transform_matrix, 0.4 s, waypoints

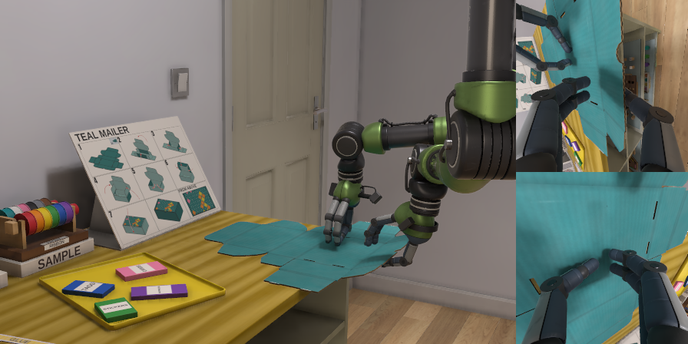R 479 -66 22, -2 46 -89, -12 88 46, 14, tips 0 -13 143, 12 18 146, -12 18 146. L 342 -14 37, 71 -10 -70, -68 13 -72, 37, tips 0 29 146, 12 -25 147, -12 -25 147. Base. Camera -248 1217 478, 59 -78 -20, -80 -60 1
right matrix: -0.993 -0.119 -0.018 0.479 -0.114 0.879 0.462 -0.066 -0.039 0.461 -0.887 0.022; gripper: 0.014; thumb: 0.000 -0.013 0.143; index: 0.012 0.018 0.146; middle: -0.012 0.018 0.146
left matrix: -0.156 -0.684 0.712 0.342 -0.988 0.125 -0.095 -0.014 -0.024 -0.718 -0.695 0.037; gripper: 0.037; thumb: 0.000 0.029 0.146; index: 0.012 -0.025 0.147; middle: -0.012 -0.025 0.147
base: 0.000 0.000 0.000

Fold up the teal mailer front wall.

right matrix: -0.993 -0.118 -0.022 0.476 -0.114 0.877 0.467 -0.064 -0.035 0.466 -0.884 0.013; gripper: 0.038; thumb: 0.000 -0.037 0.150
left matrix: -0.157 -0.722 0.674 0.385 -0.987 0.125 -0.097 -0.009 -0.014 -0.680 -0.733 0.076; gripper: 0.029; thumb: 0.000 0.025 0.144; index: 0.012 -0.019 0.146; middle: -0.012 -0.019 0.146
